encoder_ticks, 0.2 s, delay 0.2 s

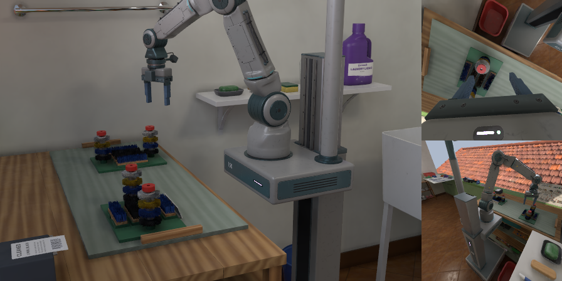R joints -2 18 -59 111 17 60 86, 342 -317 1119, 0 -1 -100, -49 87 -1, 80. Torso joints 575. Base. Camera 896 1451 1465, -38 -89 -26, -92 40 -2
2026,2249,1375,3312,2240,2735,3030,80,575,0,0,2048

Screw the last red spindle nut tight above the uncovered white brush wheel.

done
